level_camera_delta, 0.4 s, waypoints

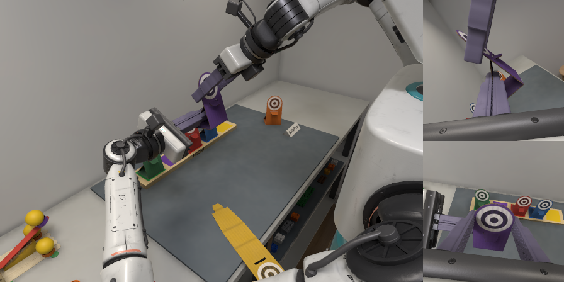R -11 255 634, -55 71 45, 63 0 78, 67. L -20 314 631, 64 0 77, 71 40 -58, 0. Base. Camera 1412, 0 53 84, 100 1 0

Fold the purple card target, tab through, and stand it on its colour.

R497505502499500500494 L500500500511500513500 B500500500
